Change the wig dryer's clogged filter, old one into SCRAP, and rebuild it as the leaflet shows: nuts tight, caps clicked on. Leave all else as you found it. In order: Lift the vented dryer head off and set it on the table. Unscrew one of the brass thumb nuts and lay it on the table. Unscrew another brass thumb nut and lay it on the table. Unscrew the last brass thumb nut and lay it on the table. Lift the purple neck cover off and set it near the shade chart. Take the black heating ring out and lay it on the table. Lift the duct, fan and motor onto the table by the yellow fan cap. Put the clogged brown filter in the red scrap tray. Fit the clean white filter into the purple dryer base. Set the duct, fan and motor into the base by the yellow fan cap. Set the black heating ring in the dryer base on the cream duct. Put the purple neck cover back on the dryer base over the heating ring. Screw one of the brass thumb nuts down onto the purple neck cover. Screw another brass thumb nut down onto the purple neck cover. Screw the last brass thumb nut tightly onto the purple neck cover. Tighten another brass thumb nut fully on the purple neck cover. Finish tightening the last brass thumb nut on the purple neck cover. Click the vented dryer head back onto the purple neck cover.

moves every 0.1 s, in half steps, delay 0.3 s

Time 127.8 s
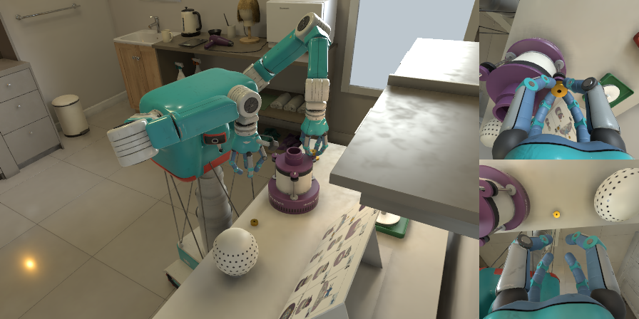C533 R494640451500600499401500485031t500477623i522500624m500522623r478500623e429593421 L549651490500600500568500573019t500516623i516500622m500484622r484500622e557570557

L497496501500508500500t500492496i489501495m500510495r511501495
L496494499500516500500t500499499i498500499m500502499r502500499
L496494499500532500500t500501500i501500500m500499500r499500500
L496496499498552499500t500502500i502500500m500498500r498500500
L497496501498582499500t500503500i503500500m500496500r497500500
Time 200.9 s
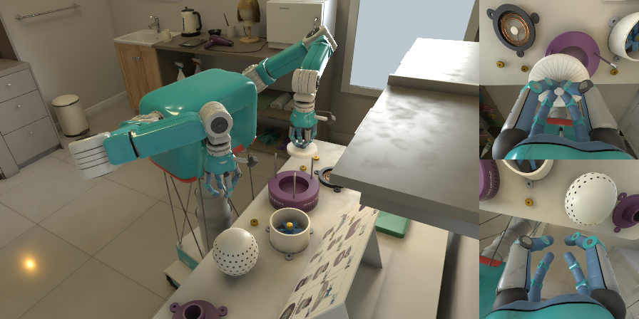C533 R477642432500600500409500458028t500479623i520500623m500521623r479500623e407598416 L537645487499600502518502402009t500511623i511500623m500489623r488500623e562582554

L495586496
L500584500
L499566502
L497548501e502518490
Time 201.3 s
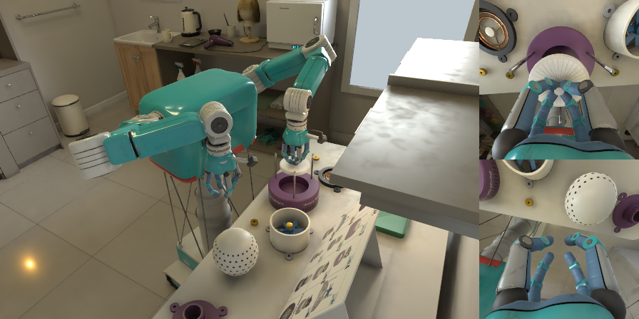C533 R477642432500600500409500458028t500479623i520500623m500521623r479500623e407598416 L533660483499600502514502401009t500511623i511500623m500489623r488500623e562589547

L499522502
L499504502
hold
hold
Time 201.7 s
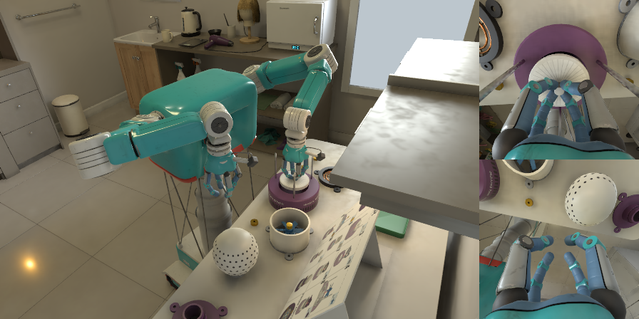C533 R477642432500600500409500458028t500479623i520500623m500521623r479500623e407598416 L533672483499600501514501401009t500511623i511500623m500489623r488500623e563593545

hold
L497498501i471501478r528501479
L497502501
L496504500499500502500
L496504500
L497504501
L499506502498500499500
